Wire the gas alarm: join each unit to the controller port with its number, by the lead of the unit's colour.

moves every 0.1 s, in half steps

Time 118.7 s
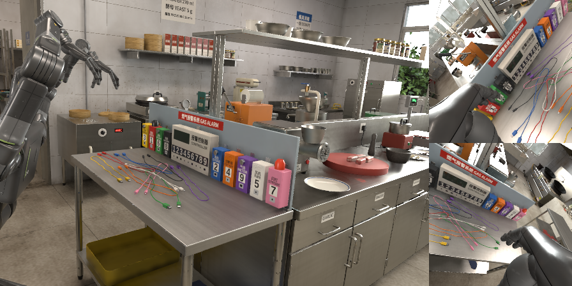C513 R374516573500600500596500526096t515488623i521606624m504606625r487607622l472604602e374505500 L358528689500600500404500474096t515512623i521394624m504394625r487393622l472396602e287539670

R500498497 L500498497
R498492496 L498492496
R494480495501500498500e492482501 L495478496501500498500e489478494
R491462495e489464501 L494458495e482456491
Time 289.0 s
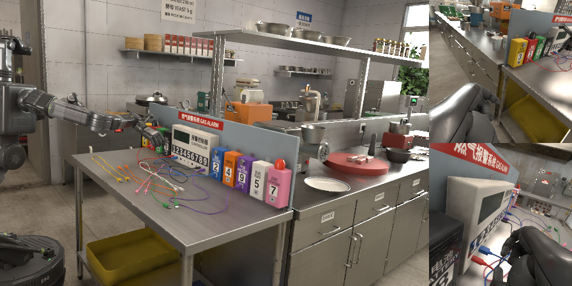C513 R431607701547588510567471432010t518529606i517565608m507543574r490540566l479540559e367566638 L294598798522575438406499465052t515499624i515408626m506456574r490459566l479461559e205589772

R403488567503446512500 L378506507504490501500t500488487i500508490
R400490567503444512500 L375508508503490502500t501489484i501511482
R402490568505442514500 L375508508503492502500t501491489i501510485
R402492568503442512500 L377508506503492502500t501489494i501510492
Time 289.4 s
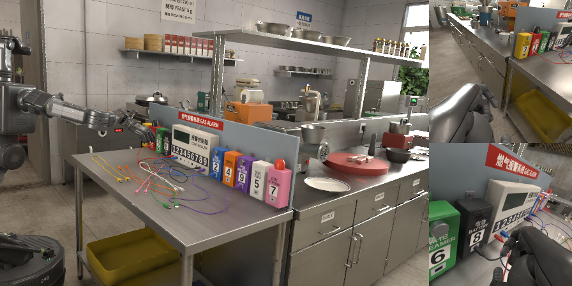C513 R414606713536590524587477456010t518529606i517565608m507543574r490540566l479540559e367563633 L274600799525577441409499459032t516486610i516421612m506456574r490459566l479461559e186596769

R402492571505442514500 L377508506503492502500t501490498i501510498
R400490572503442512500e501488498 L375508508503490502500t501490499i501511499
R402488571505442514500 L375508508503492502500t500499499i500502499
R402490571503442512500 L375506508503492502500t499505500i500501500
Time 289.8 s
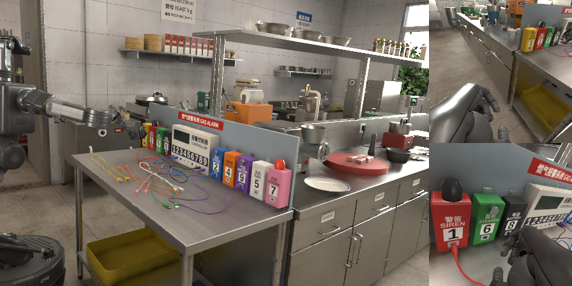C513 R393604728514592537599487495010t518529606i517565608m507543574r490540566l479540559e367561632 L248602801528579446412499453014t517473606i517433607m506456574r490459566l479461559e167599764

R404492572505442514500 L375506508503492502500t500501500i500502500
R403490574505442514500 L378508507503490502500t500498500
R404490572505442514500 L377508506503490502500t501496500i500502500
R403490574503442512500 L377508506503490502500t500499500i500501500
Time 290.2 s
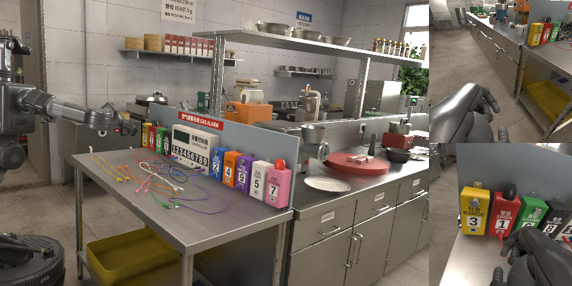C513 R374603742491591540594495533010t518529606i517565608m507543574r490540566l479540559e368563636 L225604802530581449415499448014t517474606i517434607m506456574r490459566l479461559e150597757

R403492574504444511500 L375508508503492502500t501493498i501507498m500500498r500500498l500500499
R404492575506444512500 L378510507503492502500t500499500i500501500m500500501r500501500l501500500
R404492575505442514500 L377510509503492502500t500498500i500502500m500500501
R404492575505442514500e499522570 L378508507505490504500t500501501i499497501r500500501l500500501
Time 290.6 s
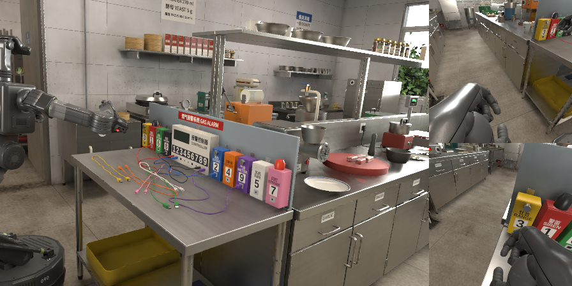C513 R355602756470589535576500565010t518529606i517565608m507543574r490540566l479540559e368569646 L202606804533582453418500442009t517471606i518437607m507457574r490460566l479461559e137594748

R404492575503442512500 L378506507504490505500
R404492575503444512500 L378508507502490504500
R403492577503442512500 L378508507503492502500
R402494578505442514500 L377510506503492502500
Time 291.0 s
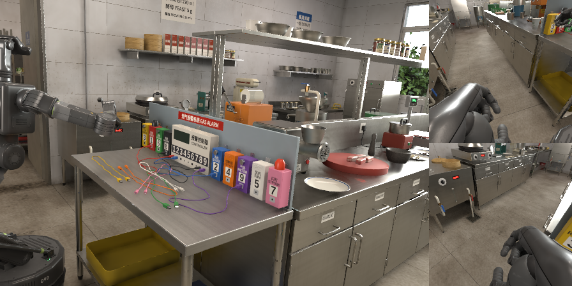C513 R335600771451585521547504588010t518529606i517565608m507543574r490540566l479540559e366574663 L179607806534584457422500437010t517471606i518435607m507457574r490460566l478461560e128590741

R403494577506442512500 L380508506505492504500
R404492575506444512500 L382508505505490504500
R404492575504444511500 L382506505505490504500
R403492577503444512500 L385506505502492504500
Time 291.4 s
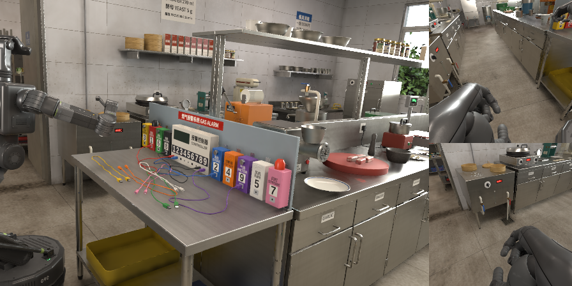C513 R316599785440580503510504599010t518529606i517565608m507543574r490540566l479540559e359578684 L155609808535586462427501432010t517471606i518435607m507457574r490460566l478461560e124587737

R403492577504444511500 L406504504502494504500
R408494573504446511500 L432504503502496504500
R424494560505456509500 L464500500502496501500
R444496543504468508500
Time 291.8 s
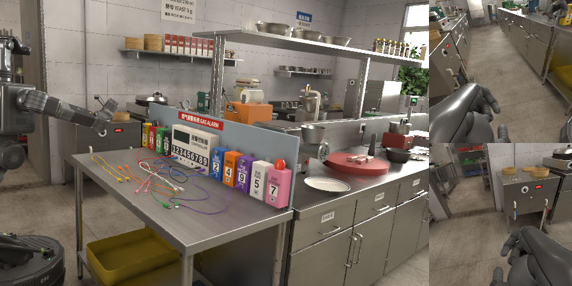C513 R298598798437575482475502597010t518529606i517565608m507543574r490540566l479540559e343578707 L141611809536586464429500430010t517471606i518435607m507457574r490460566l478461560e122583737

R471496521502482504500
hold
R501498498
hold
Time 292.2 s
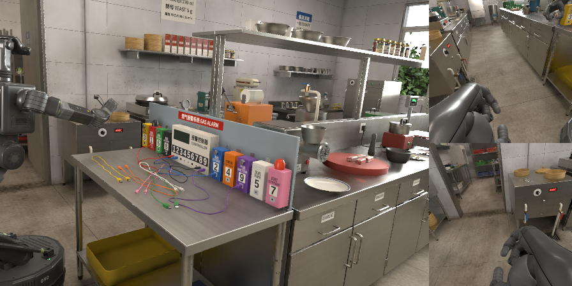C513 R294598801437574477467501594010t518529606i517565608m507543574r490540566l479540559e338576713 L141610809536586465429500429010t517471606i518435607m507457574r490460566l478461560e122583737

hold
hold
hold
R504498495 L502496497
L504496495
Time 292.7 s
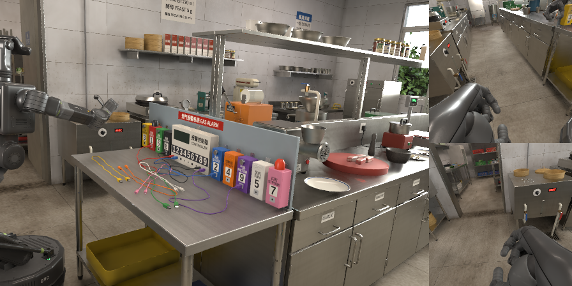C513 R295598801437574478468501595010t518529606i517565608m507543574r490540566l479540559e338576713 L141610809536586465429500429010t517471606i518435607m507457574r490460566l478461560e122583737

hold
hold
hold
B500499500
B497494497
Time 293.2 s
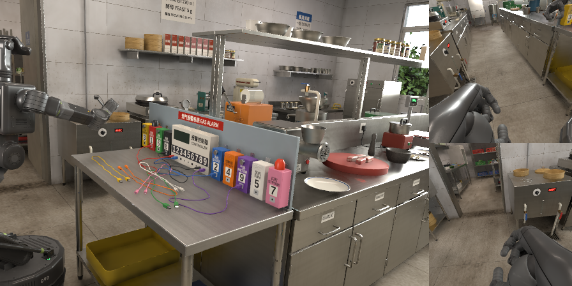C513 R295598801437574478468501595010t518529606i517565608m507543574r490540566l479540559e338576712 L141611808536586465429500429010t517471606i518435607m507457574r490460566l478461560e122584737

B491483491
B484470484
B478458479
B473449475
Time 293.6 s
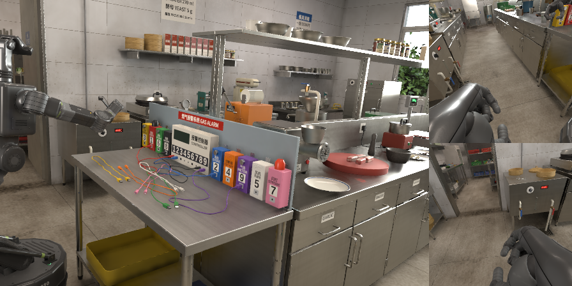C513 R310598785436575481472501596010t518529606i517565608m507543574r490540566l479540559e348576698 L157610801534586463426500433010t517471606i518435607m507457574r490460566l478461560e132584731

B470444472
B469443471
B470445472
R496498502 B472449474
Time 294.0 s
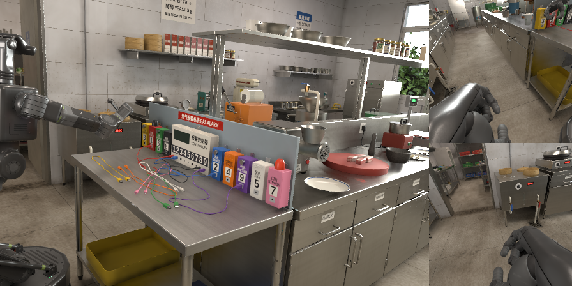C513 R334598757435574486480501598010t518529606i517565608m507543574r490540566l479540559e364576668 L183610784531586460421500439010t517471606i518435607m507457574r490460566l478461560e152584718

B476456477
B482466482
B489478489
B495490495
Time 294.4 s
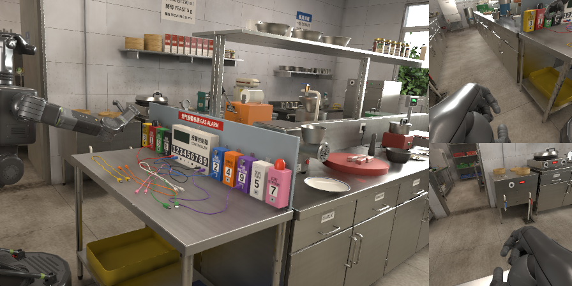C513 R347597740434574490485500599010t518529606i517565608m507543574r490540566l479540559e373576647 L197610774529587459418500443010t517471606i518435607m507457574r490460566l478461560e165583709

B497492496
B495483492
B490468485
B485455479
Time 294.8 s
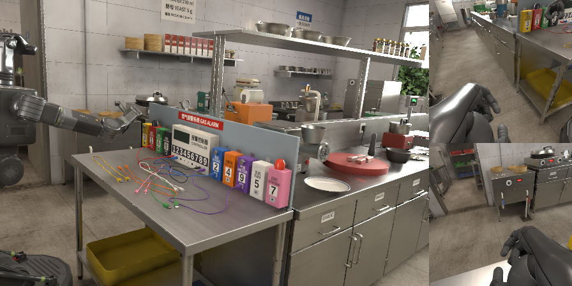C513 R354598732434575491487501599010t518529606i517565608m507543574r490540566l479540559e378576639 L206611771528586458416500445010t517471606i518435607m507457574r490460566l478461560e171584705

B481446475
B479440473
B479438471
B480440472
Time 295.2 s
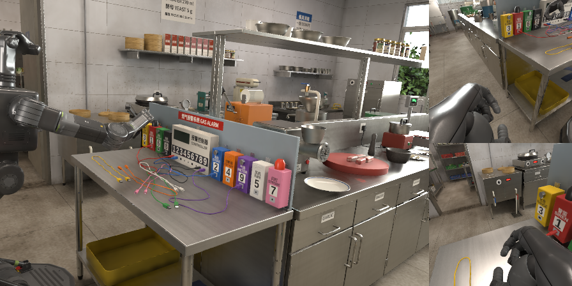C513 R378598701433574497495500600010t518529606i517565608m507543574r490540566l479540559e393576609 L233610752524587456412500452010t517471606i518435607m507457574r490460566l478461560e192584691

B481445474
B484453478
B488463482
B493477489
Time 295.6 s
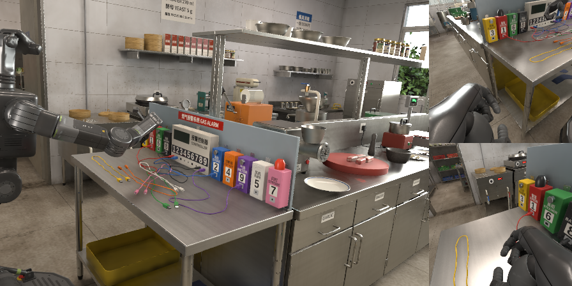C513 R394598678433574501502500600010t518529606i517565608m507543574r490540566l479540559e404576583 L252610737522587455410500457010t517471606i518435607m507457574r490460566l478461560e209583678

B496489495
B498491496
B498482492
B496467485
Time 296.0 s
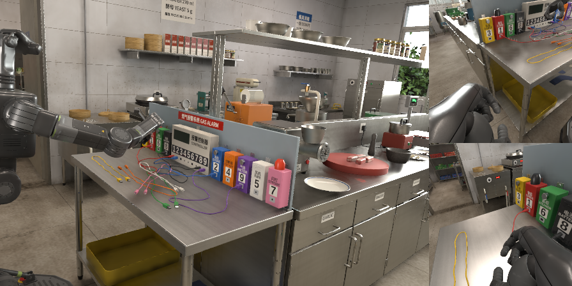C513 R396598676434575501503501600010t518529606i517565608m507543574r490540566l479540559e407576576 L255612736522586454409501458010t517471606i518435607m507457574r490460566l478461560e214583675

B493454479
B491443474
B490437472
B490436471
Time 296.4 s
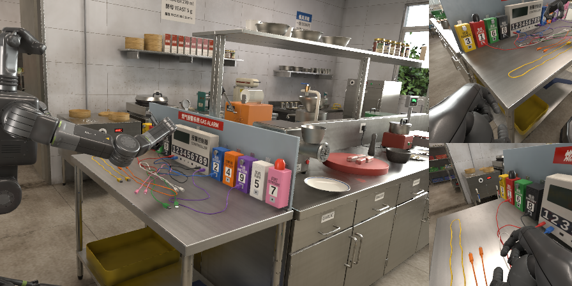C513 R420598644433574507511500599010t518529606i517565608m507543574r490540566l479540559e420576549 L284610716517587453406500466010t517471606i518435607m507457574r490460566l478461560e233584661

B490438472
B491443474
B493451478
B495463482
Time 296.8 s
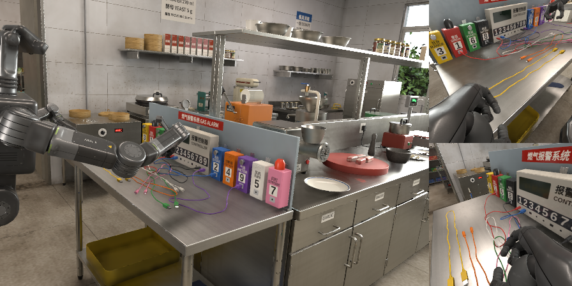C513 R437598616434574512518500598010t518529606i517565608m507543574r490540566l479540559e431576521 L307610697514587452404500473010t517471606i518435607m507457574r490460566l478461560e253583646

B496475488
B498488494
B500491496
B501482492
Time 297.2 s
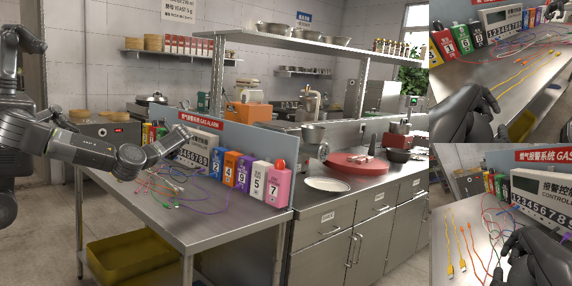C513 R441598609434574513520501598010t518529606i517565608m507543574r490540566l479540559e434576512 L312610693513586452403500474010t517471606i518435607m507457574r490460566l478461560e260583641

B501467486
B502453480
B502443475
B501437472
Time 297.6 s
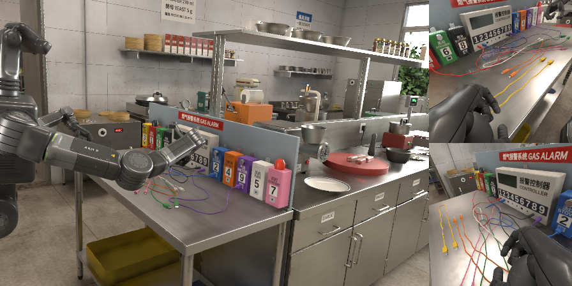C513 R458598584435574517526501597010t518529606i517565608m507543574r490540566l479540559e443576491 L335610677510587451402500481010t517471606i518435607m507457574r490460566l478461560e275584630

B501435472
B501437472
B501442474
B501450477
